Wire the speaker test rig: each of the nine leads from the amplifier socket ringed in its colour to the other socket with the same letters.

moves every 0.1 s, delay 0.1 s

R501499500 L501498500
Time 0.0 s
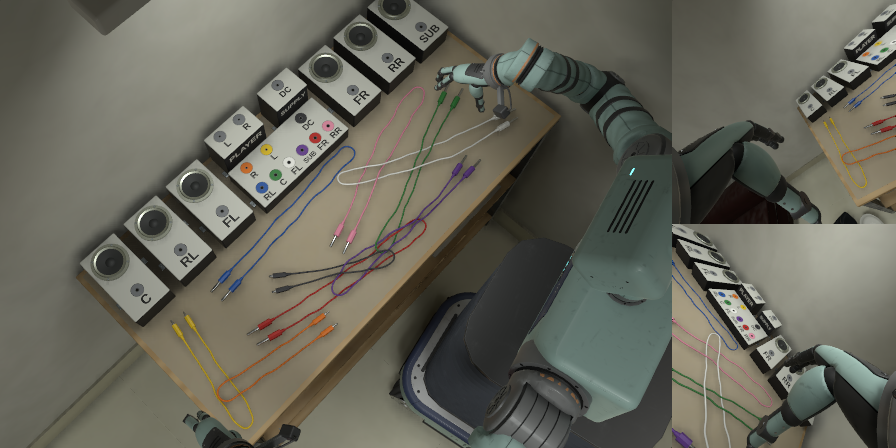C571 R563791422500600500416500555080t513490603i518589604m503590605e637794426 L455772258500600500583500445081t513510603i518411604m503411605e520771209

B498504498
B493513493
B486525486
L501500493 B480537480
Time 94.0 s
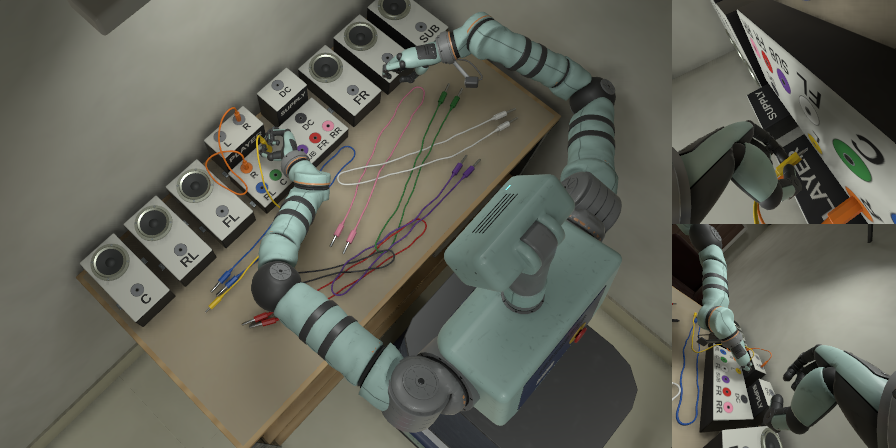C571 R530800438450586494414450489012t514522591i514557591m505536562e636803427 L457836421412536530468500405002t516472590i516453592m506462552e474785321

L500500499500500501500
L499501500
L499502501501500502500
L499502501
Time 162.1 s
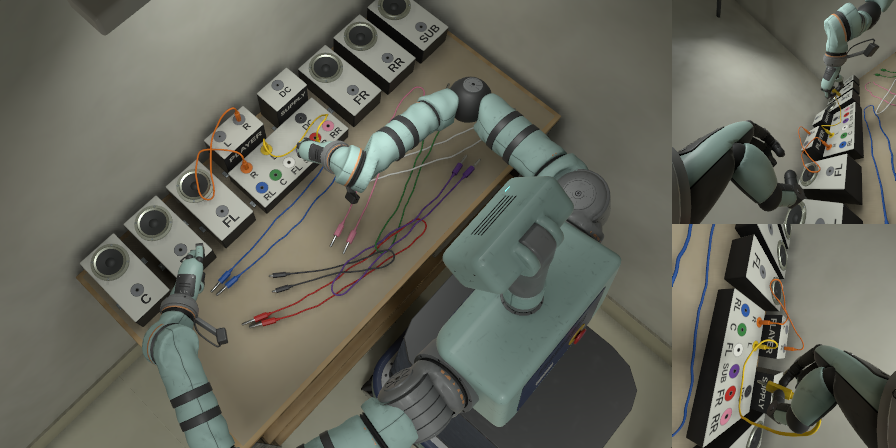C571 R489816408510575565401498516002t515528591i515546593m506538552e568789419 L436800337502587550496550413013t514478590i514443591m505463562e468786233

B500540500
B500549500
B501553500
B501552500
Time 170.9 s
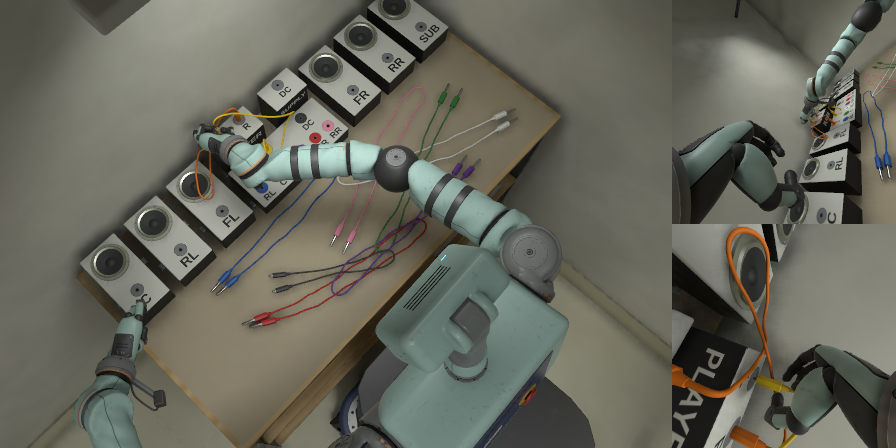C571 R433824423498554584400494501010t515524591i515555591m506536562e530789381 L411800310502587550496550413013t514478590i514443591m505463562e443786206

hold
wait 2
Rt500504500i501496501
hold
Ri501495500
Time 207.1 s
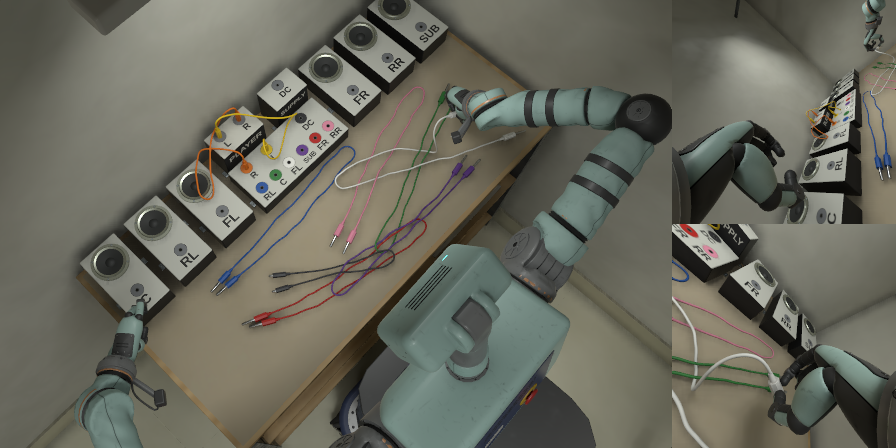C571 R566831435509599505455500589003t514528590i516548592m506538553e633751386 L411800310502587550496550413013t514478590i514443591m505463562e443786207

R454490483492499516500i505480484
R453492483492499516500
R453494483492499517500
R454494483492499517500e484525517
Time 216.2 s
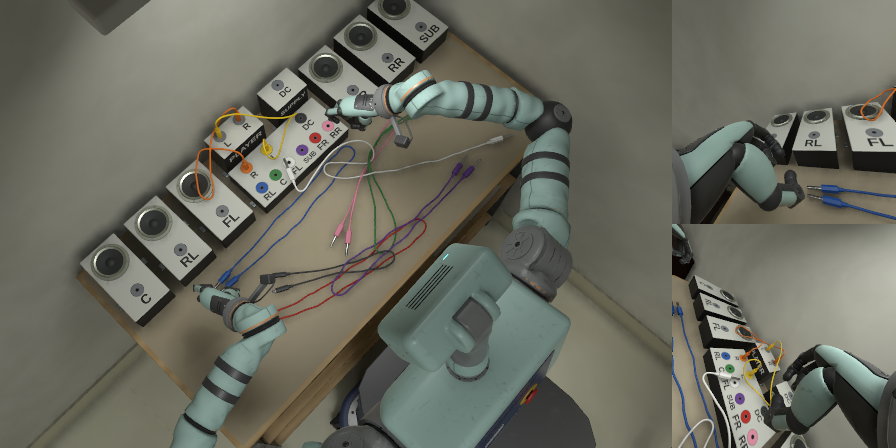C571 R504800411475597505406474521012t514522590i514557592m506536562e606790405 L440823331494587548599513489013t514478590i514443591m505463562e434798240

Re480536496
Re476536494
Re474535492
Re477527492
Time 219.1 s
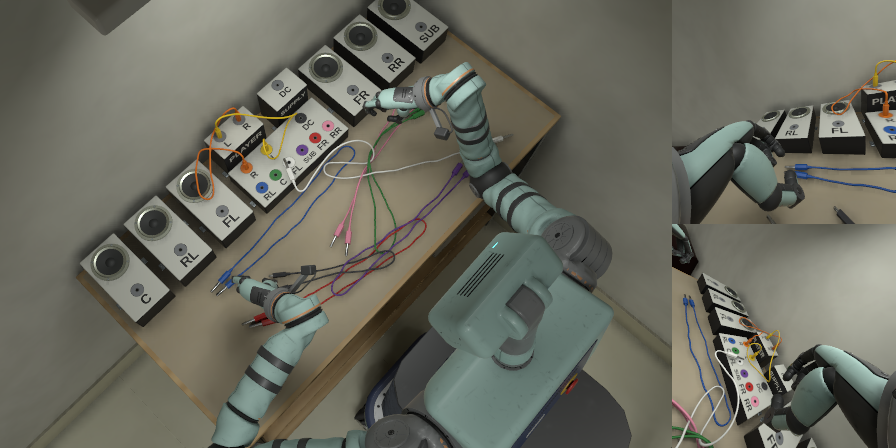C571 R526800416475597505406474521012t514522590i514557592m506536562e585827392 L462823336494587548599513489013t514478590i514443591m505463562e453798245

B464448499
B465448499
B466450499
B469455500
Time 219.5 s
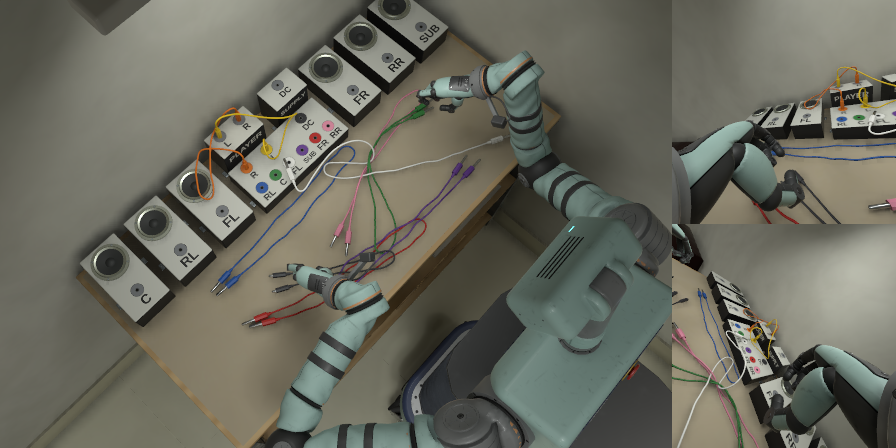C571 R554800423475597506406474522012t514522590i514557592m506536562e612827398 L489823343494587548599513489013t514478590i514443591m505463562e480798251

B473460500
B478468499
B484477499
B491486500
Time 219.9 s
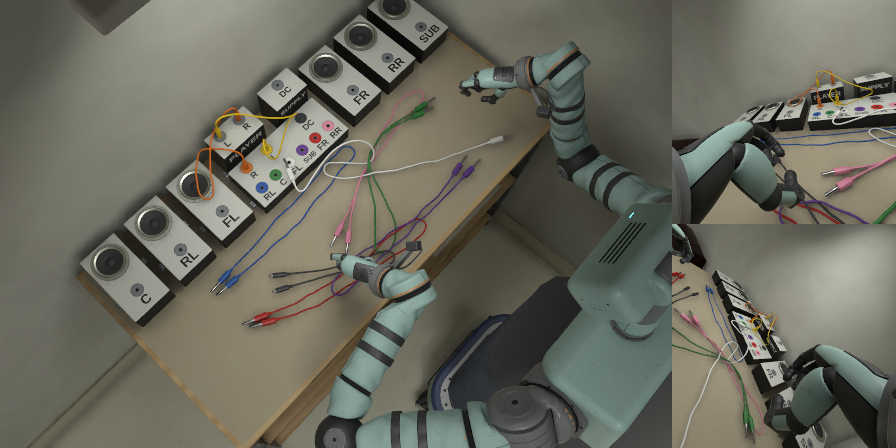C571 R574800427475597505406474522012t514522590i514557592m506536562e633827402 L509823347494587548599513489013t514478590i514443591m505463562e501798256

hold
hold
hold
hold
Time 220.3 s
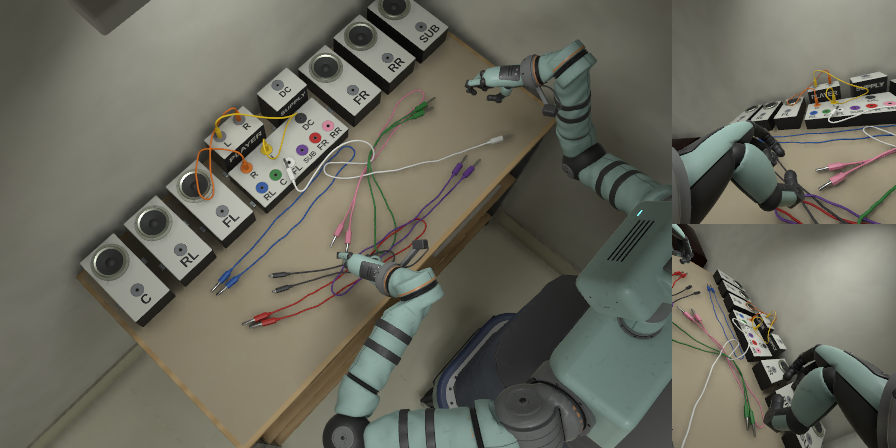C571 R575800428475597505406474522012t514522590i514557592m506536562e637827403 L511824348494587548599513489013t514478590i514443591m505463562e505798257

hold
hold
hold
hold
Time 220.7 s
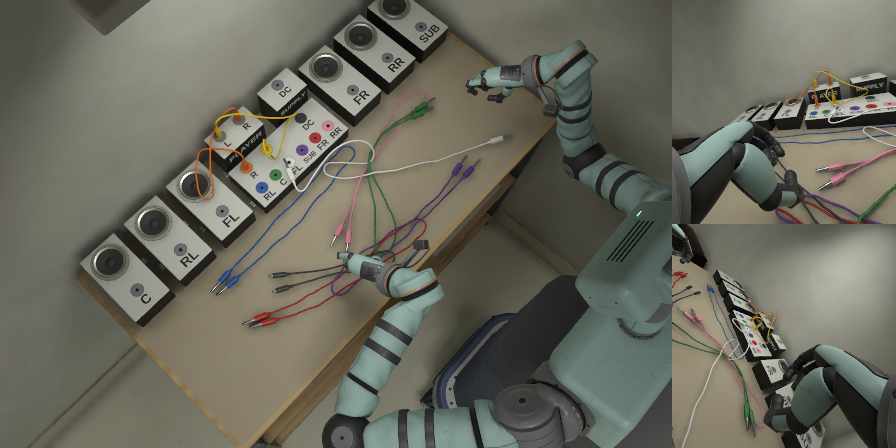C571 R576800428475597505406474522012t514522590i514557592m506536562e637827403 L511823348494587548599513489013t514478590i514443591m505463562e505798257

hold
hold
L498499504501499500500
L493501510501497499500
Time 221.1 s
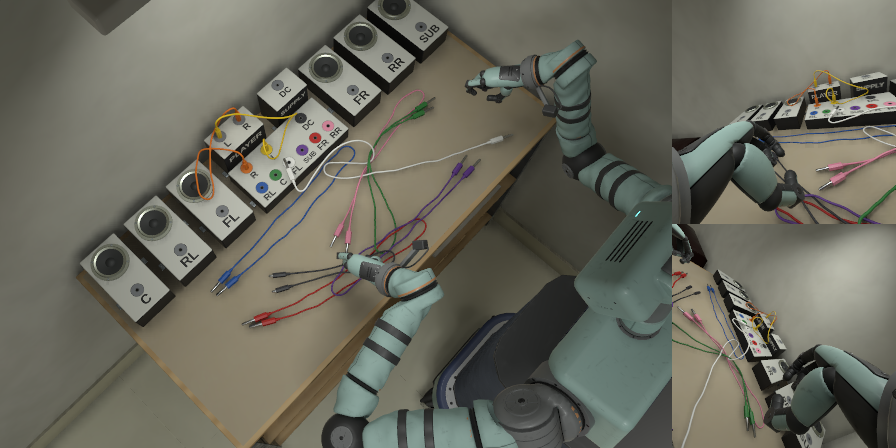C571 R575800428475597505406474522012t514522590i514557592m506536562e637827403 L511824348494587548599513489013t514478590i514443591m505463562e505798257

L487503518502494498500
L482505526503492498500
L478506530503491498500
L477506532503490498500
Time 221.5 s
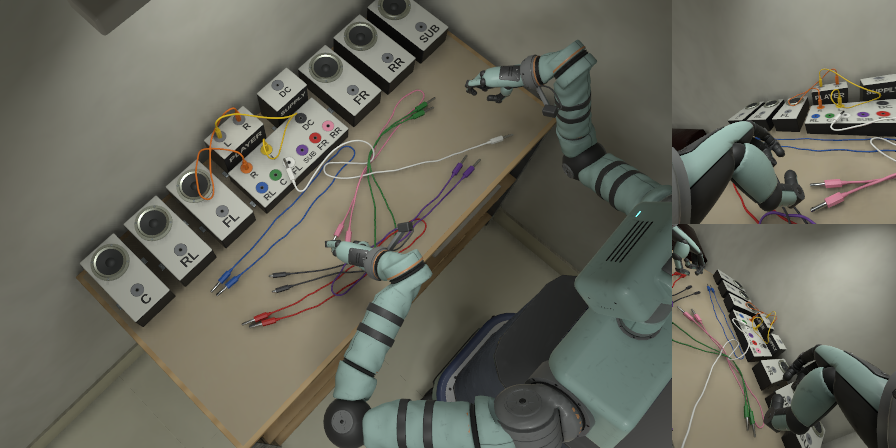C571 R575800428475597506406474522012t514522590i514557592m506536562e637827403 L504826357492586550600510499013t514478590i514443591m505463562e506801264

L477506532504490498500e506505532
L477505532505490499500e507503532
L476505532505490499500e508502533
L476506533504490498500e510501535
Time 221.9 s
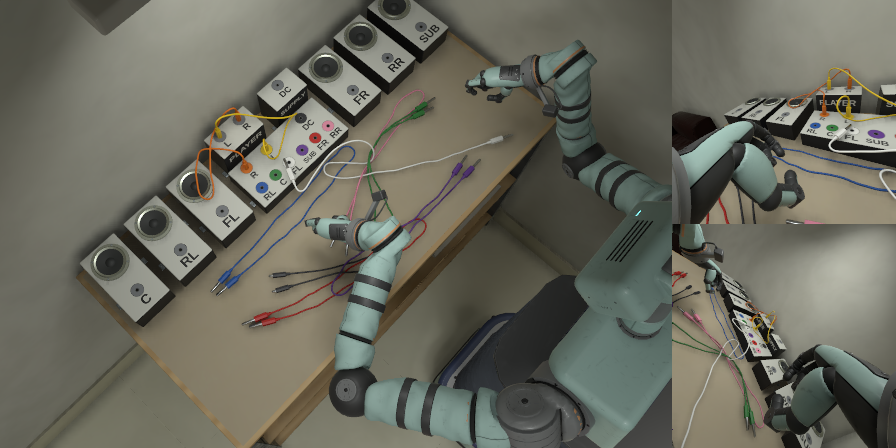C571 R575800428475597506406474522012t514522590i514557592m506536562e637827403 L493829372487584553599506515013t514478590i514443591m505463562e508804277

L477506533504490499500e512500537
L477506532505489499500e514497537
L478505530505490499500
L480504528504491500500
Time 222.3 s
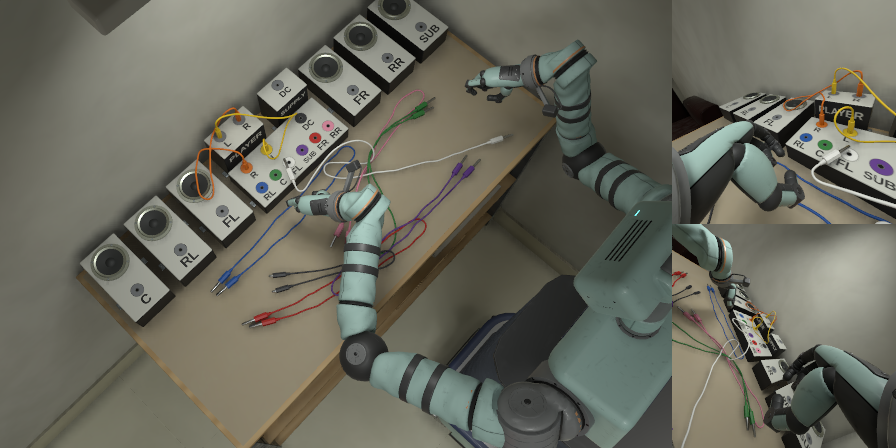C571 R575800428475597505406474522012t514522590i514557592m506536562e637827404 L482833387481581555595502531013t514478590i514443591m505463562e513804293

L485503521503493500500
L491501512503496501500
L496499505502498501500
hold
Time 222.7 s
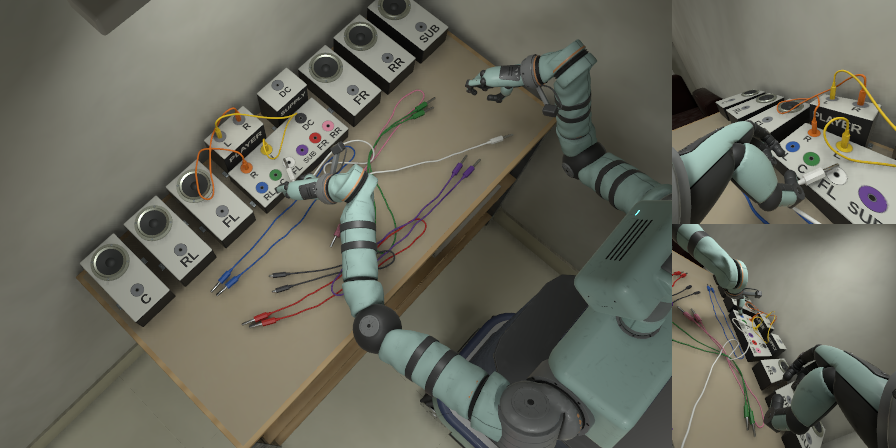C571 R575800428475597505406474522012t514522590i514557592m506536562e637827404 L476835395476579556592500539013t514478590i514443591m505463562e519801305

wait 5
L501498498
hold
L501499498
hold
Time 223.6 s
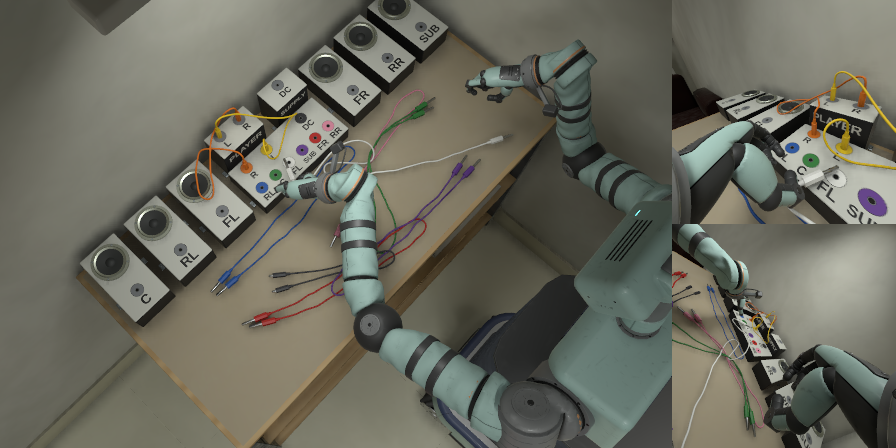C571 R575800428475597505406474522012t514522590i514557592m506536562e637827404 L475835395476579557592500539013t514478590i514443591m505463562e520801306

hold
L500502503500501500500
L499507508500503500500
L497512513500504500500
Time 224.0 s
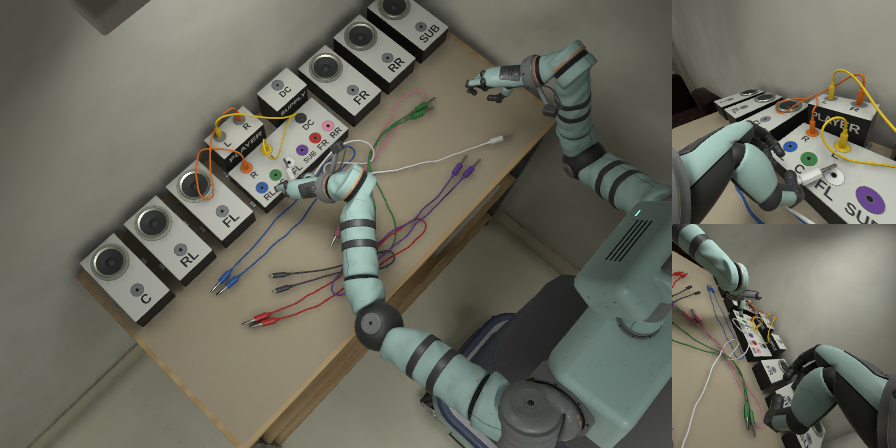C571 R575800428475597505406474522012t514522590i514557592m506536562e637827404 L475836397477579557593500538013t514478590i514443591m505463562e520801306

L497516515500504500500
L498517510500503500500
L499516504501502500500
L500511500
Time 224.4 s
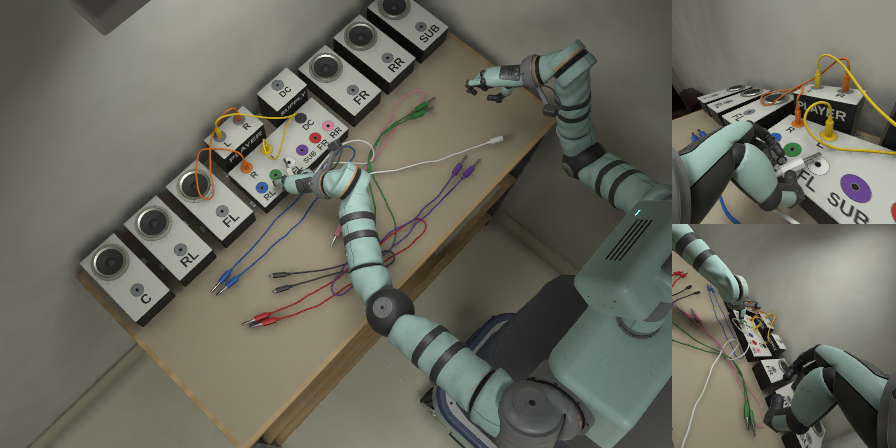C571 R575800428475597505406474522012t514522590i514557592m506536562e637827404 L474844403480579558594500533013t514478590i514443591m505463562e525801313

L501506498
L501502498500500500500
hold
hold
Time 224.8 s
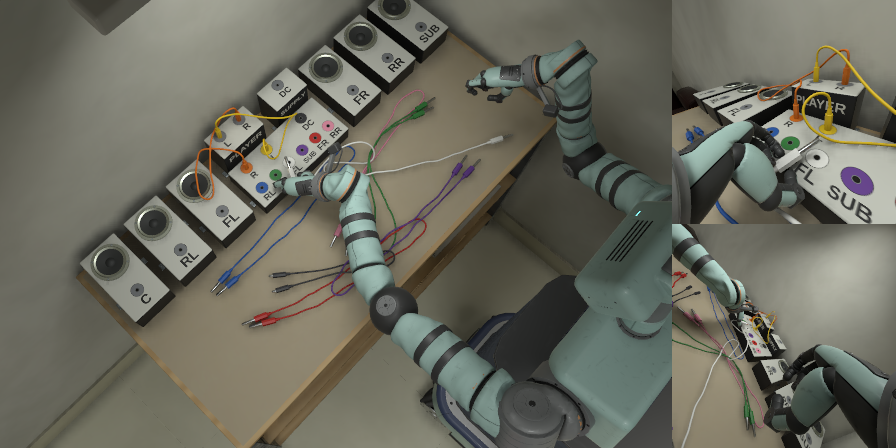C571 R575800428475597506406474522012t514522590i514557592m506536562e637827404 L474847403480579558595500533013t514478590i514443591m505463562e527802314

hold
L502497498t500497500i500503500
L502495499t500495500i500504500
Li500504500
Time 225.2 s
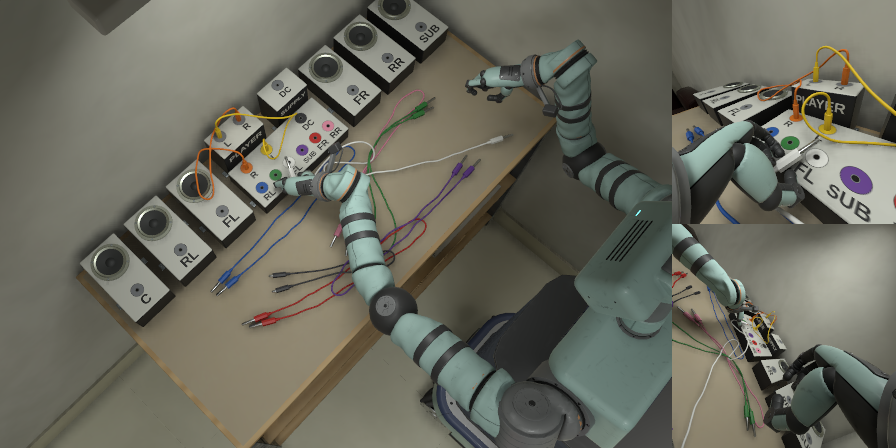C571 R575800428475597505406474522012t514522590i514557592m506536562e637827403 L474847403480579558595500532011t514477590i514444591m505463562e527802314

Li500505500
Li500505500
Lt500499500
Lt500498500i500505500
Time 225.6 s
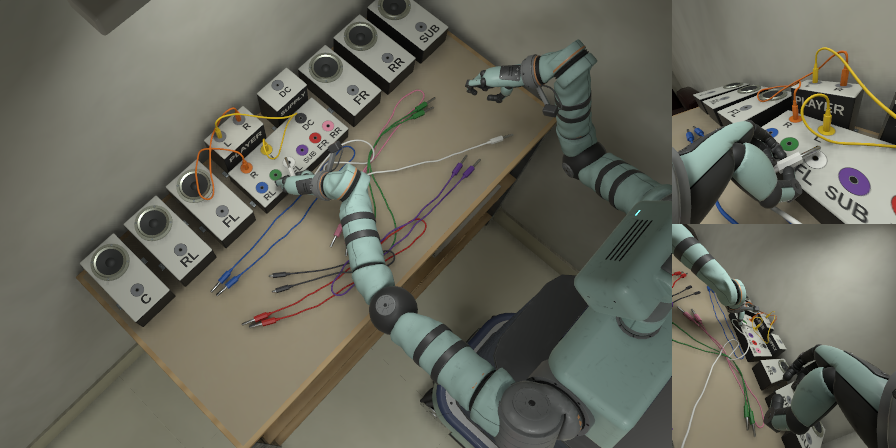C571 R575800428475597505406474522012t514522590i514557592m506536562e637827404 L474846403480579558595500533005t514473590i515449592m505464562e527802314

Lt501498499i501504498
Lt501491495i502510494m500500498
Lt502484490i503515489m500500497
Lt502483490i504516489
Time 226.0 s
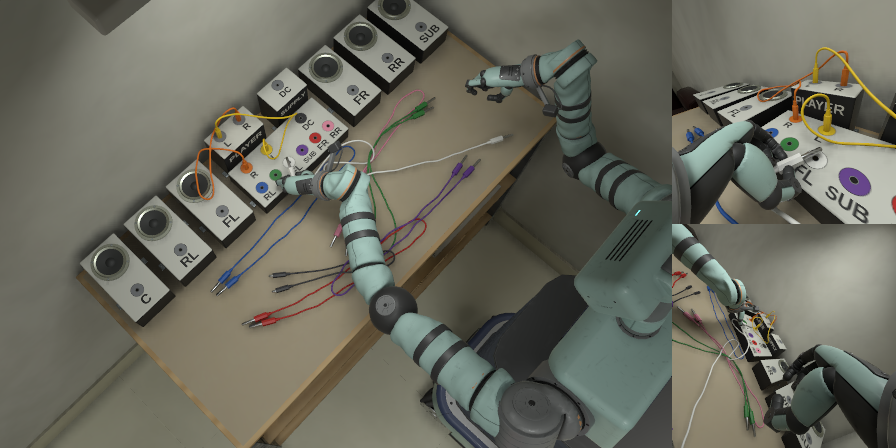C571 R575800428475597505406474522012t514522590i514557592m506536562e637827404 L474846403480579558595500533003t515473590i515451591m505463561e527802314

Lt502483491m500500497
Lt501487494i502513493m500500497
Lt501491496i502510495
Lm500500497
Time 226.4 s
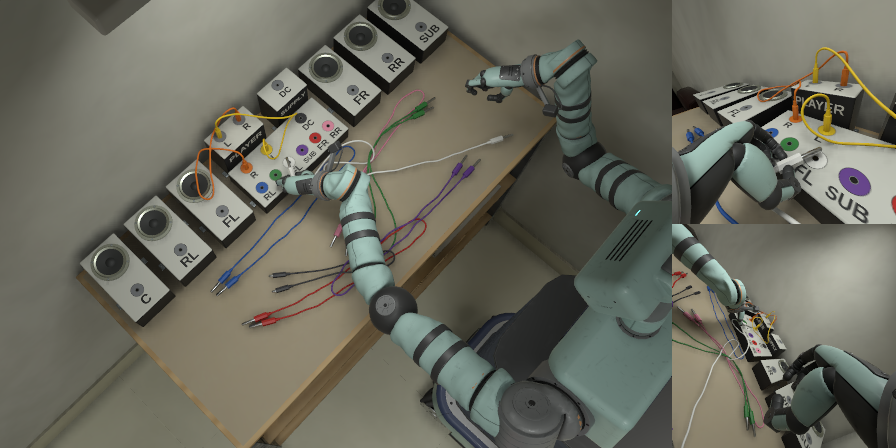C571 R575800428475597505406474522012t514522590i514557592m506536562e637827404 L474846403480579558595500533003t515472590i516451592m505463558e527802314

L501497498
L501495498
L502490498m500500498
L502485499
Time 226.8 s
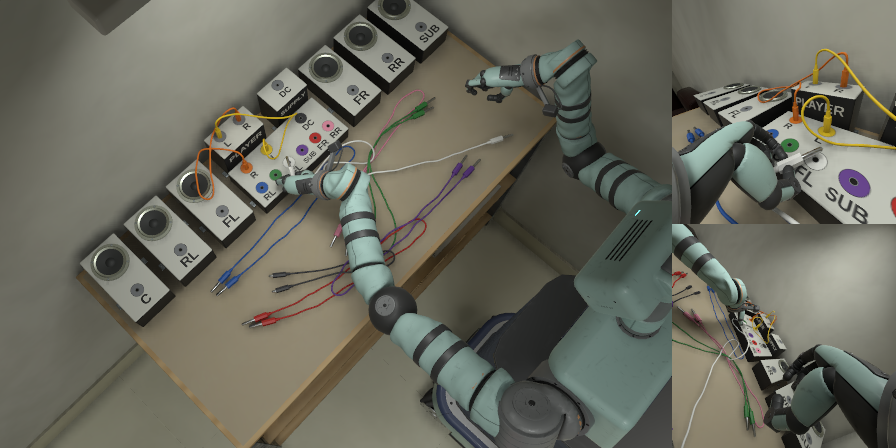C571 R575800428475597505406474522012t514522590i514557592m506536562e637827404 L474845403480579558595500533003t515472590i515451592m505463555e527802314

L502481499498502500500
L502479498497505499500m500499499
L501481498495508498500e494487498
L501485498492512498500
